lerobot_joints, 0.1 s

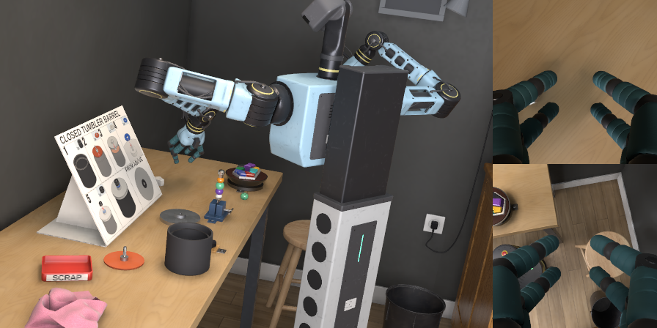R joints 98 110 -65 126 -67 86 -98, 363 -386 332, 47 25 -85, 47 -88 0, 29, tips 19 -23 131, 19 22 131, -19 23 131, -19 -23 131. L joints 107 53 -125 127 -129 55 -10, 483 167 97, 52 -9 -85, -16 -99 1, 33, tips 19 25 131, 19 -25 131, -19 -25 131, -19 25 131. Torso joints 640. Base. Camera -1195 1361 719, 72 -63 -29, -63 -77 12
{"right_j1.pos": 98.4, "right_j2.pos": 110.2, "right_j3.pos": -65.2, "right_j4.pos": 125.6, "right_j5.pos": -67.5, "right_j6.pos": 85.9, "right_j7.pos": -97.9, "right_grip.pos": 26, "right_thumb_x.pos": 18.6, "right_thumb_y.pos": -22.6, "right_thumb_z.pos": 131.0, "right_index_x.pos": 18.6, "right_index_y.pos": 22.5, "right_index_z.pos": 130.9, "right_middle_x.pos": -18.6, "right_middle_y.pos": 23.1, "right_middle_z.pos": 131.0, "right_ring_x.pos": -18.6, "right_ring_y.pos": -23.1, "right_ring_z.pos": 131.1, "left_j1.pos": 107.1, "left_j2.pos": 53.3, "left_j3.pos": -125.3, "left_j4.pos": 126.7, "left_j5.pos": -129.2, "left_j6.pos": 55.4, "left_j7.pos": -10.5, "left_grip.pos": 30, "left_thumb_x.pos": 18.6, "left_thumb_y.pos": 24.6, "left_thumb_z.pos": 131.2, "left_index_x.pos": 18.6, "left_index_y.pos": -24.7, "left_index_z.pos": 131.3, "left_middle_x.pos": -18.6, "left_middle_y.pos": -24.8, "left_middle_z.pos": 131.2, "left_ring_x.pos": -18.6, "left_ring_y.pos": 24.9, "left_ring_z.pos": 130.9, "t1.pos": 639.6, "forward.pos": 0.0, "left.pos": 0.0, "turn_left.pos": 0.0}

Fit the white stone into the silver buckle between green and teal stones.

{"right_j1.pos": 98.3, "right_j2.pos": 110.2, "right_j3.pos": -65.3, "right_j4.pos": 125.7, "right_j5.pos": -67.6, "right_j6.pos": 85.8, "right_j7.pos": -97.9, "right_grip.pos": 26, "right_thumb_x.pos": 18.6, "right_thumb_y.pos": -22.6, "right_thumb_z.pos": 131.0, "right_index_x.pos": 18.6, "right_index_y.pos": 23.3, "right_index_z.pos": 131.2, "right_middle_x.pos": -18.6, "right_middle_y.pos": 23.2, "right_middle_z.pos": 131.0, "right_ring_x.pos": -18.6, "right_ring_y.pos": -23.1, "right_ring_z.pos": 131.0, "left_j1.pos": 102.7, "left_j2.pos": 57.7, "left_j3.pos": -124.8, "left_j4.pos": 120.3, "left_j5.pos": -131.6, "left_j6.pos": 55.9, "left_j7.pos": -8.5, "left_grip.pos": 30, "left_thumb_x.pos": 18.6, "left_thumb_y.pos": 24.6, "left_thumb_z.pos": 130.7, "left_index_x.pos": 18.6, "left_index_y.pos": -24.0, "left_index_z.pos": 130.8, "left_middle_x.pos": -18.6, "left_middle_y.pos": -24.9, "left_middle_z.pos": 131.5, "left_ring_x.pos": -18.6, "left_ring_y.pos": 25.4, "left_ring_z.pos": 131.4, "t1.pos": 640.4, "forward.pos": 0.1, "left.pos": -0.1, "turn_left.pos": 0.0}
